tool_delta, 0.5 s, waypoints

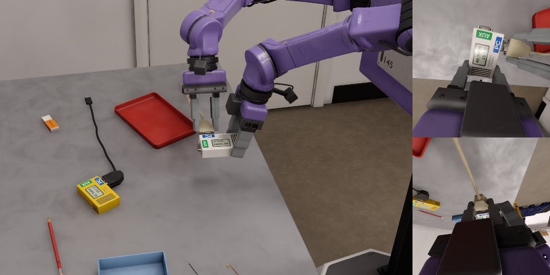R 19 896 1248, 7 87 -49, 99 0 14, 32. L 84 902 1194, -26 97 -4, -15 0 99, 54. Camera 1012, 1 60 80, 100 -2 0

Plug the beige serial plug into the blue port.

R497500501500499500490 L500501500500500500490
